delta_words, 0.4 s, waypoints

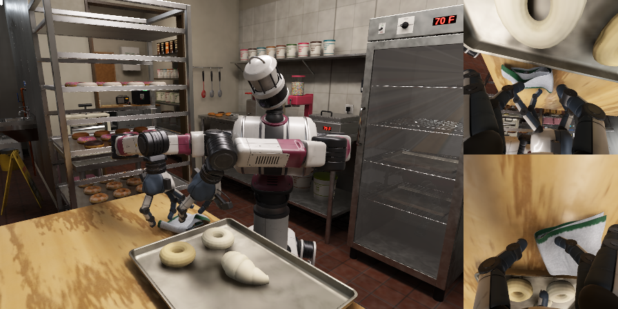R -215 416 862, 6 100 -5, 66 0 75, 46, tips 0 -32 145, 23 103 129, 0 31 147, -23 103 129. L -113 380 818, -38 87 33, -66 0 -75, 54, tips 0 36 145, 23 -99 133, 0 -35 147, -23 -98 134. Camera 1350, 0 24 97, 100 0 0

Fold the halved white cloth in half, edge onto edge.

R left 15 up 3 near 18 tipaway 0 open 22t500489500i500500500m500511500r500500500 L right 46 up 26 away 14 tipnear 3 tipright 3 open 6t500503500i500496496m500498500r500495495
